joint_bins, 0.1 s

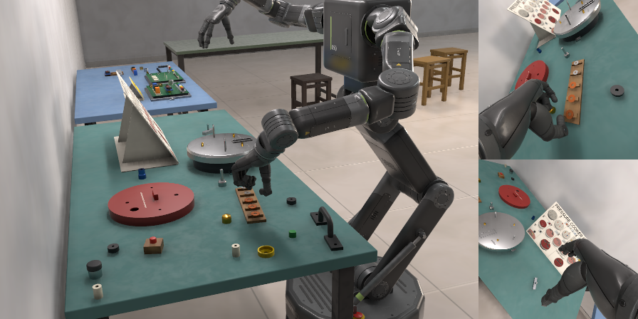R joints 73 83 -47 119 91 -78 16, 394 -345 358, 0 0 -100, 94 34 0, 96, tips 15 -12 123, 21 106 124, 4 106 125, -13 107 122, -28 104 102. L joints 49 58 -52 66 106 -66 -70, 495 398 73, 0 -1 -100, -46 89 0, 17, tips 17 -24 106, 17 -69 108, 6 -43 74, -10 -40 66, -22 -39 60. Torso joints 351. Base. Camera 840 1575 609, -24 -91 -34, -96 27 -5

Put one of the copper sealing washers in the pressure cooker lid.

128 128 128 128 128 128 128 255 128 128 128 128 128 128 128 128 128 128 128 128 128 128 128 127 126 128 124 128 127 123 47 128 128 128 128 128 128 128 128 128 128 128 128 128 128 128 128 128 128 128
